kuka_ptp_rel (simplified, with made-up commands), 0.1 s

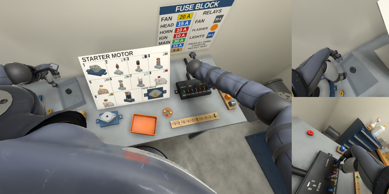R joints 65 8 -99 59 36 -92 125, 611 -135 67, 4 -13 -99, 46 -88 13, 0, tips 15 40 124, 16 55 126, 6 43 74, -10 40 66, -21 39 60. L joints 71 116 -112 121 25 -37 87, 278 573 160, 0 0 -100, -75 -66 0, 44, tips 15 -17 124, 23 -77 125, 6 -76 125, -10 -40 66, -21 -39 60. Torso joints 856. Base. Head 23 63. Camera 109 24 708, 42 18 -89, 39 -92 0

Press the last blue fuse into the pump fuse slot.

R: PTP_REL {A1 -0.55, A2 -0.36, A3 0.61, A4 1.37, A5 -0.03, A6 -0.76, A7 1.17}
R: SET_thumb({thumb_x 1.0, thumb_y -0.5, thumb_z -1.0})
L: PTP_REL {A1 0.00, A2 -0.02, A3 0.02, A4 0.02, A5 0.01, A6 -0.05, A7 0.00}
L: GRIP(44.3)
